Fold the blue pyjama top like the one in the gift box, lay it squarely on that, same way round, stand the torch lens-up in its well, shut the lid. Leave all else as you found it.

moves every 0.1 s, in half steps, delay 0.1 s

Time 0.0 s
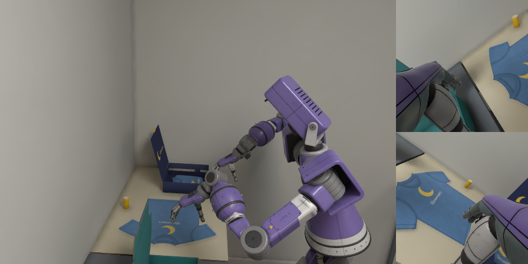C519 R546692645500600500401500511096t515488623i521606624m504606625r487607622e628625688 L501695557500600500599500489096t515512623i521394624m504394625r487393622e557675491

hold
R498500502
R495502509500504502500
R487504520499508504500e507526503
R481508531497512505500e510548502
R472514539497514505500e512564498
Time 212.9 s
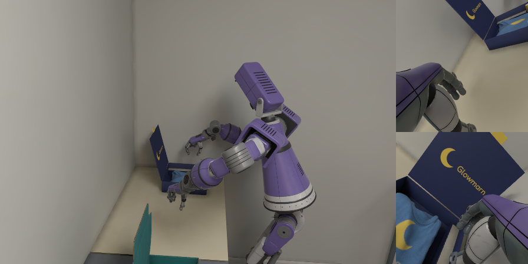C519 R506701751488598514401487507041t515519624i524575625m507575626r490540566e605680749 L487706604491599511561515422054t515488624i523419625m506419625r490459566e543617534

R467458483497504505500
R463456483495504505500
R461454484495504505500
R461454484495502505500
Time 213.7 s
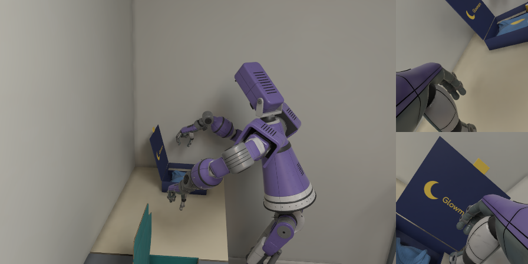C519 R490683744482598508403481512041t515519624i524575625m507575626r490540566e587675746 L487706604491599511561515422054t515488624i523419625m506419625r490459566e543617534

R462460492499502504500
R460460492497502505500
R458458492497502505500
R459458494499502504500
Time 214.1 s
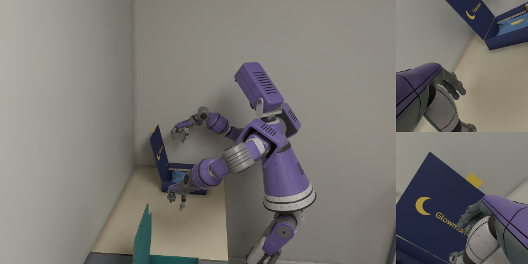C519 R483675742480598507403479514041t515519624i524575625m507575626r490540566e580671745 L487706604491599511561515422054t515488624i523419625m506419625r490459566e543617534

R457458495499502504500
R455458495499504504500
R455458495499502504500
R455462495499502504500
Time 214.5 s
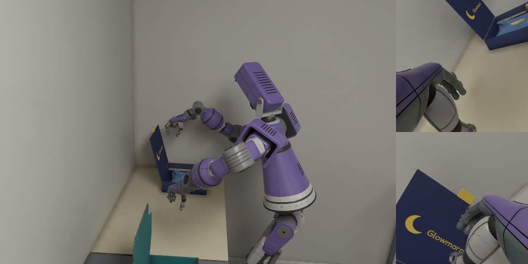C519 R473666741478597506404477516041t515519624i524575625m507575626r490540566e569663741 L487706604491599511561515422054t515488624i523419625m506419625r490459566e543617534

R455464497498502502500
R457468498498502502500
R461472498
R461478498
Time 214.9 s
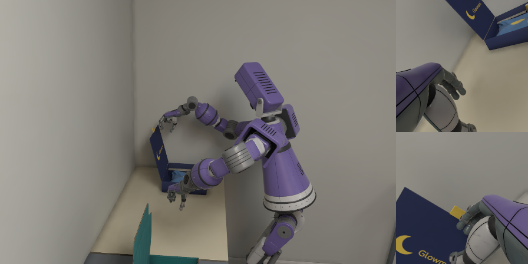C519 R464658740476597504405476517041t515519624i524575625m507575626r490540566e561655737 L487706604491599511561515422054t515488624i523419625m506419625r490459566e543617534

R464482500
R464484502
R466486501
R466488501
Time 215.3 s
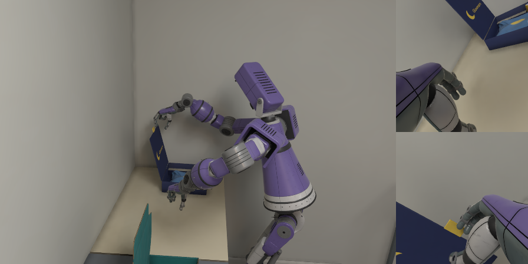C519 R457655740476597504405476517041t515519624i524575625m507575626r490540566e557650734 L487706604491599511561515422054t515488624i523419625m506419625r490459566e543617534

R470492501
R474496500
R476498502
R480502501
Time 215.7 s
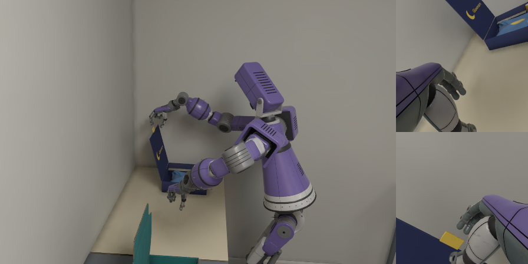C519 R450653741476597504405476517041t515519624i524575625m507575626r490540566e552642729 L487706604491599511561515422054t515488624i523419625m506419625r490459566e543617534

R482506501
R482506501
R482506501
R486508500
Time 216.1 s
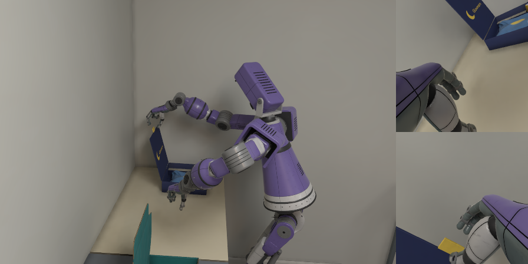C519 R447654741476597505405476517041t515519624i524575625m507575626r490540566e550640727 L487706604491599511561515422054t515488624i523419625m506419625r490459566e543617534

R490508502
R494508503
hold
hold
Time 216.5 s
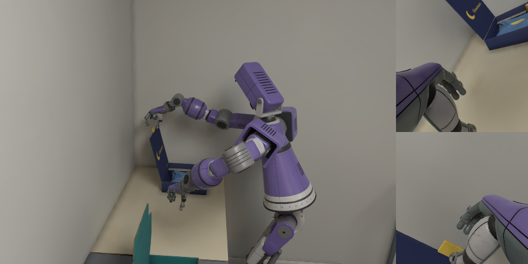C519 R444656741476597505405475517041t515519624i524575625m507575626r490540566e549637725 L487706604491599511561515422054t515488624i523419625m506419625r490459566e543617534

R500502498t500501500i500499500m500498500
R500506500t500502500
R502510500t501507499i499497500m500497499r500500499
R504512499t500505500i500496500m500496500r500500501
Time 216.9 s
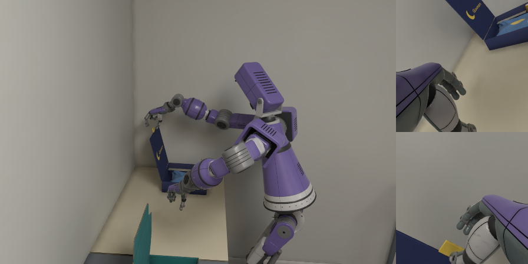C519 R444656741476597505405475517039t515520624i524574625m507573625r490540566e549638725 L487706604491599511561515422054t515488624i523419625m506419625r490459566e543617534

R504514499i500496500r500500501
R504514501i500499500m500499500
R504516501t500506499i500497500m500497499r500500498
R504516499t500504500i500496500m500496500r500500499
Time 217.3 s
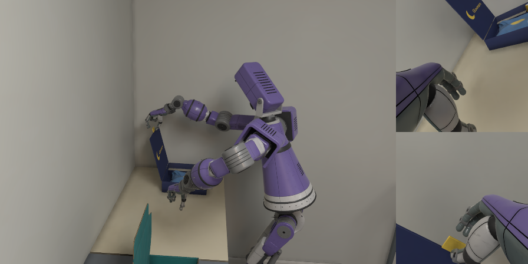C519 R445659741476597505405475518031t515525624i524570625m506570625r490540566e550642726 L487706604491599511561515422054t515488624i523419625m506419625r490459566e543617534

R504512499i500496500r500500501
R504512499i500499500m499500500r500500501
R504512499t500506499i500497500m500498499r500500498
R504508499t500502500i500497500m500497500r500500499
